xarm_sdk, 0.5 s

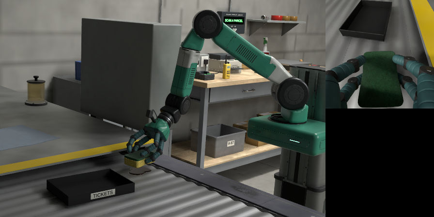R 553 -253 58, 78 8 -62, 10 -99 0, 45, tips 18 -31 147, 18 30 147, -18 32 147, -18 -31 146. Camera 1582 950 552, -67 -71 -20, -73 68 5
arm.set_servo_cartesian([552.9, -253.0, 58.1, -179.8, -51.6, 5.7])
arm.set_gripper_position(306)
arm.move_thumb(18.5, -30.9, 146.6)
arm.move_index(18.4, 30.5, 146.6)
arm.move_middle(-18.4, 31.6, 146.7)
arm.move_ring(-18.4, -31.2, 146.4)

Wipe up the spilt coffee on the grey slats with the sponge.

arm.set_servo_cartesian([555.3, -252.2, 29.2, -179.8, -51.6, 5.7])
arm.set_gripper_position(309)
arm.move_thumb(18.5, -30.6, 147.1)
arm.move_index(18.4, 30.8, 146.7)
arm.move_middle(-18.4, 25.1, 145.7)
arm.move_ring(-18.4, -24.5, 144.9)
